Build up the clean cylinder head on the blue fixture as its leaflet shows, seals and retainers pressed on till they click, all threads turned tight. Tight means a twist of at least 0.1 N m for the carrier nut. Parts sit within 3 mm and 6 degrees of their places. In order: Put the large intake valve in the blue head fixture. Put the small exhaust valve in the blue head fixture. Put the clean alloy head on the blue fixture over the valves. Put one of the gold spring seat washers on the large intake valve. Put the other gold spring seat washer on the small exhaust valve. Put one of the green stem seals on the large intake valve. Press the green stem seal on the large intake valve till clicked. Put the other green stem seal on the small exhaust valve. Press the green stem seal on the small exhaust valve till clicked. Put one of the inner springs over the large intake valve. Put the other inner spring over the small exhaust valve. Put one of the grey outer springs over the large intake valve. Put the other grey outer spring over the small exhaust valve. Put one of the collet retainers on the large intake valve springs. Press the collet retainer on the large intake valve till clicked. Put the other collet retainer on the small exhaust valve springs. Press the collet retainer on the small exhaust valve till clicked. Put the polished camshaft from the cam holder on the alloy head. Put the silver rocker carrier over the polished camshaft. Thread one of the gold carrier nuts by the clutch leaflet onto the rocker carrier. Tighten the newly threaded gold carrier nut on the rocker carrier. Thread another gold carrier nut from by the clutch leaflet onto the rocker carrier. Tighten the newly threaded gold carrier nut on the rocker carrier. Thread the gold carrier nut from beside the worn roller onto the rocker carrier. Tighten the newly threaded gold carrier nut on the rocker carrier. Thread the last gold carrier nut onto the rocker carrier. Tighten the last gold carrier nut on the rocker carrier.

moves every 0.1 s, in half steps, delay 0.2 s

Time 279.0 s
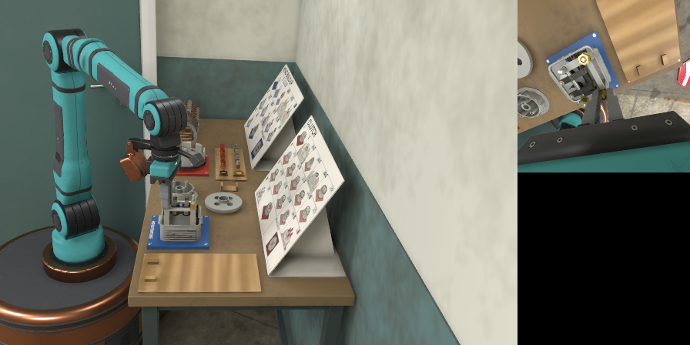C526 R452668539500600500468500405013

hold
hold
hold
hold
R498498501500500500510
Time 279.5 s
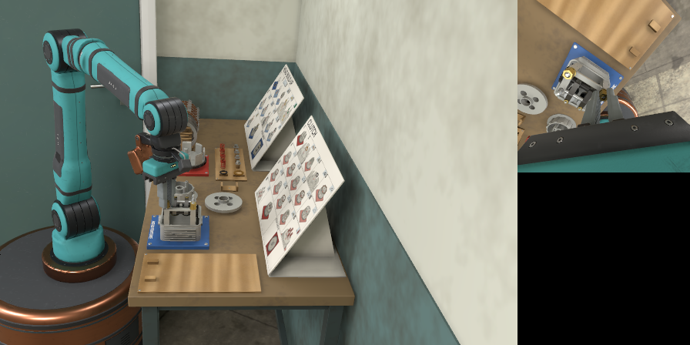C526 R452668539500600500439500420013

R498498501500500500509
hold
hold
R497498502500474497500
R497498502500430497500
R497496502499388498500
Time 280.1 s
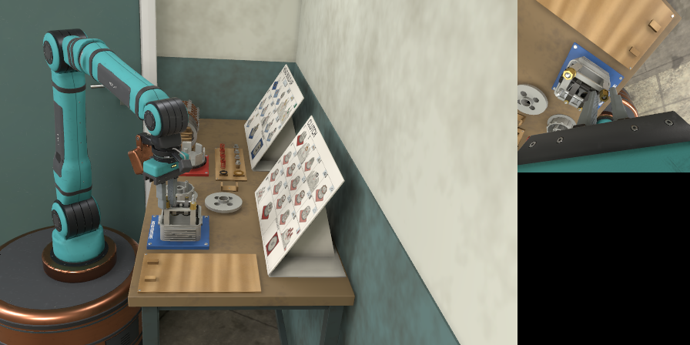C526 R452668539500600500440500420022

R498496501500364500500
R498496501498356501500
R498498502500354500500
R498498502498352500500
R498496501498352500500
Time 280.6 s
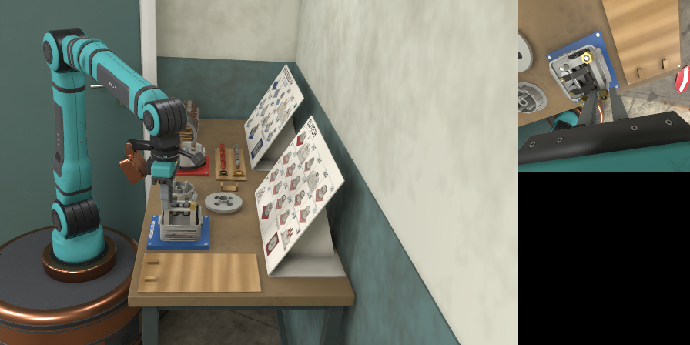C526 R452668539501600500515500401022

R497496501498352499500
R499496502500352500500
R497498503500352500500
R498498501500352500500
R496498501499354498500
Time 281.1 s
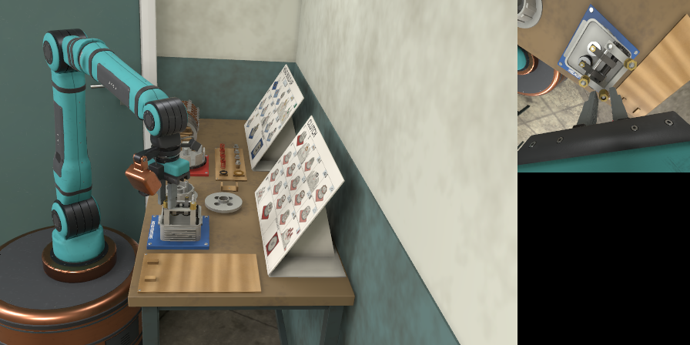C526 R452668539500600500593500463022

R498496502500354498500
R498496502500354498500
R497496501500352500500
R497498501498352499500
R497498500499352499500
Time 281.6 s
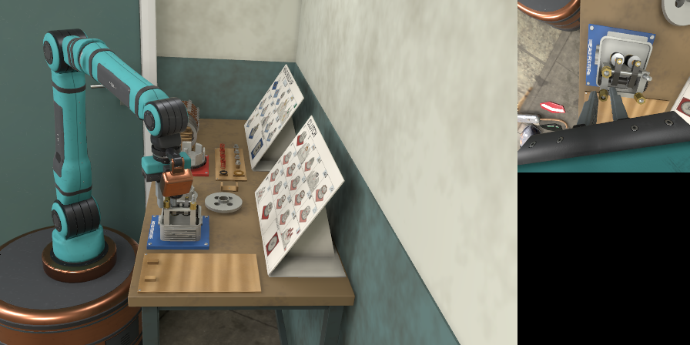C526 R452668539500600501579500561022

R497498502499352498500
R498496501500354500500
R498496502500354500500
R498496502500354500500
R498498501500352500500
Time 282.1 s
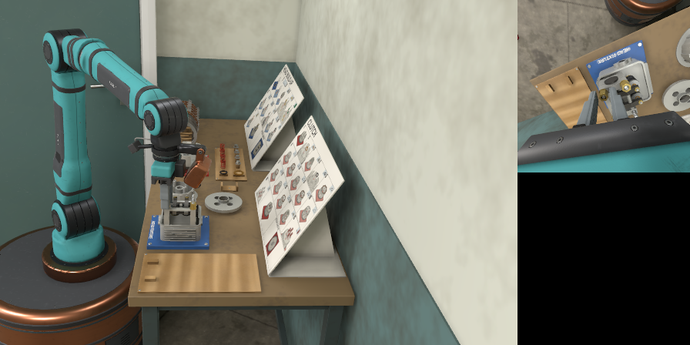C526 R452668539500600500487500599022

R497498501500352500500
R497498500500352500500
R498496501500370500500
R498496501500412500500
hold
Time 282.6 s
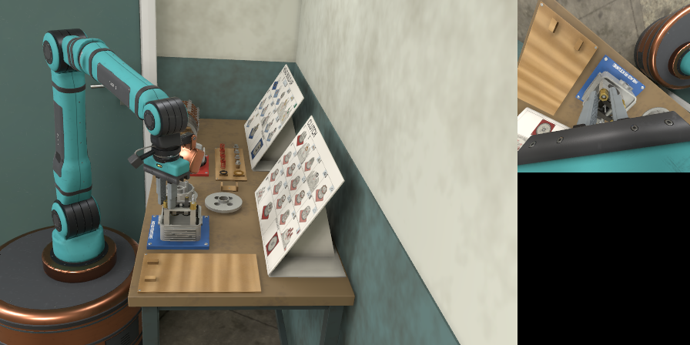C526 R452668539500600500408500539022

hold
hold
hold
R498498502500500500478
hold
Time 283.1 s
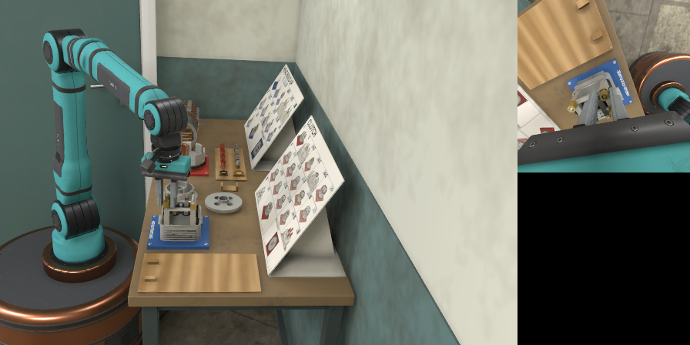C526 R452668539500600500401500512022

hold
hold
R498498502500504500500
R498498502500536500500
R498498502500580500500
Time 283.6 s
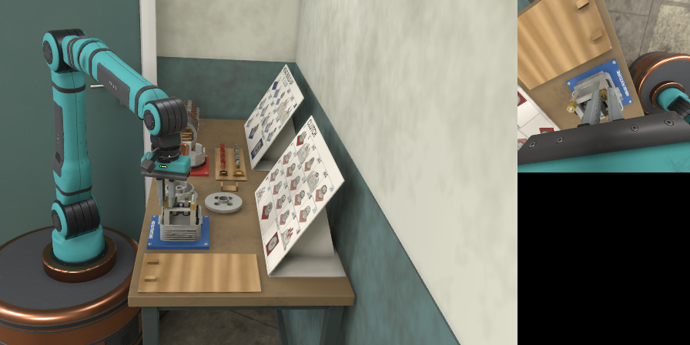C526 R452668539500600500401500512013

R498498502500618500500
R499498502500636500500
R498498501500642500500
R498498501500644500500
R499498502500644500500
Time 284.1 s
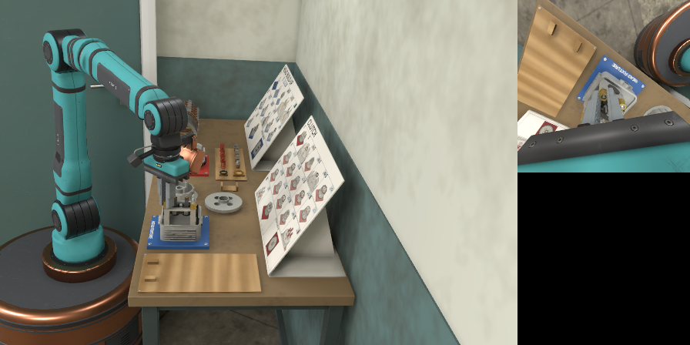C526 R452668539500600500434500575013

R499498502500644500500
R499498502500642500500
R500498502500642500500
R498498502500642500500
R499498502500644500500
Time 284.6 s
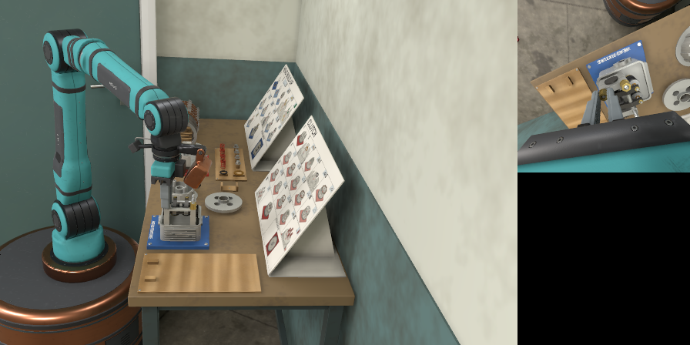C526 R452668539500600500529500596013

R499498503500644500500
R500498503500644500500
R499498502500642500500
R499498502500642500500
R499498502500642500500
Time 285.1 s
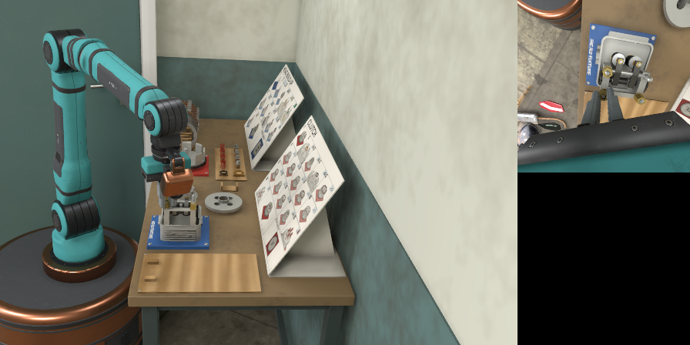C526 R452668539500600501596500527013

R500498502500644500500
R498498502500644500500
R499498503500642500500
R499498503500642500500
R500498503500642500500
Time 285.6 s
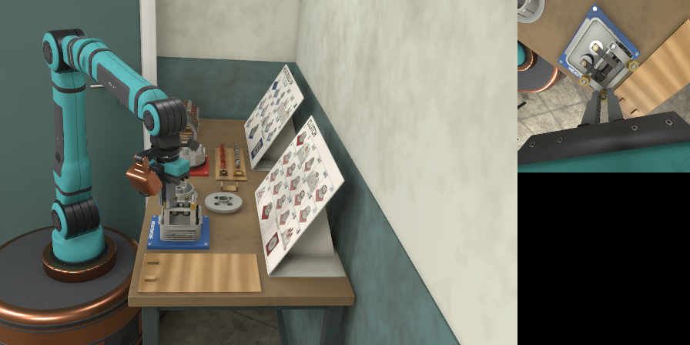C526 R452668539500600500574500433013

R499498502500644500500
R499498502500644500500
R500498502500642500500
R500498502502640500500
R500498502502606500500
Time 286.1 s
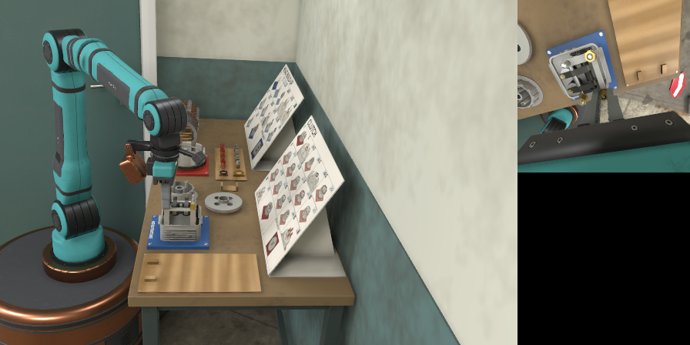C526 R452668539500600500482500402013

R499498503502564499500
hold
hold
hold
hold
